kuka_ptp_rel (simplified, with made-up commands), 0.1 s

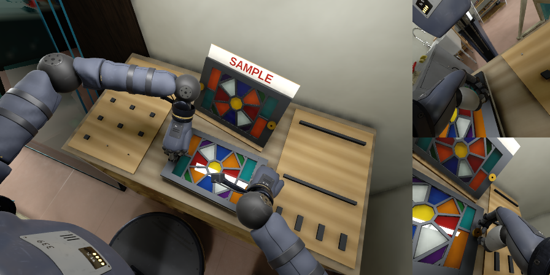R joints 65 63 -82 130 36 -74 75, 469 -224 44, 1 0 -100, 100 -4 1, 9, tips 7 34 123, 24 60 125, 6 56 123, -10 42 57, -21 41 51. L joints 83 20 -96 82 120 -92 -106, 431 47 44, -1 0 -100, 98 22 -1, 0, tips 28 -45 120, 23 -55 124, 6 -59 124, -10 -41 57, -22 -41 51. Torso joints 671. Base. Camera 270 -194 708, 34 25 -91, 54 -84 -3

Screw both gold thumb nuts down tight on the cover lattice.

R: GRIP(0.0)
L: PTP_REL {A1 -0.10, A2 0.12, A3 0.08, A4 -0.01, A5 0.07, A6 0.16, A7 0.13}
L: SET_thumb({thumb_x -1.1, thumb_y 9.0, thumb_z 3.6})
L: SET_index({index_x 0.9, index_y -7.0, index_z 2.5})
L: SET_middle({middle_x 0.0, middle_y -5.4, middle_z 2.6})
L: SET_ring({ring_x 0.1, ring_y 0.1, ring_z 2.1})
L: SET_little({little_x -0.2, little_y 0.4, little_z 2.5})
